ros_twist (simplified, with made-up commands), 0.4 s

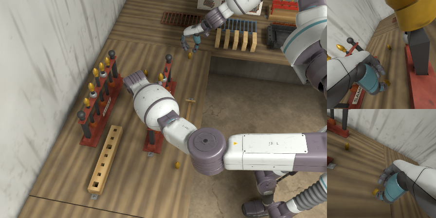R 382 -746 74, -1 0 -100, 77 -64 -1, 25, tips 21 36 154, 34 81 155, 9 81 154. L 709 -423 75, 0 0 -100, -17 98 0, 24, tips 21 -36 153, 34 -80 154, 9 -80 155. Camera 724 554 1172, -9 -63 -77, -99 15 0

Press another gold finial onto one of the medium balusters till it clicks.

right_twist: {linear: {x: 0.001, y: 0.003, z: -0.092}, angular: {x: 0.00, y: -0.02, z: 0.02}}
right_gripper: {position: 0.025}
right_thumb: {thumb_x: 0.000, thumb_y: 0.000, thumb_z: 0.000}
right_index: {index_x: 0.000, index_y: 0.000, index_z: 0.000}
right_middle: {middle_x: 0.000, middle_y: 0.000, middle_z: 0.000}
left_twist: {linear: {x: 0.002, y: -0.001, z: -0.094}, angular: {x: 0.00, y: 0.00, z: 0.00}}
left_gripper: {position: 0.024}
left_thumb: {thumb_x: 0.000, thumb_y: 0.000, thumb_z: 0.000}
left_index: {index_x: 0.000, index_y: 0.000, index_z: 0.000}
left_middle: {middle_x: 0.000, middle_y: 0.000, middle_z: 0.000}
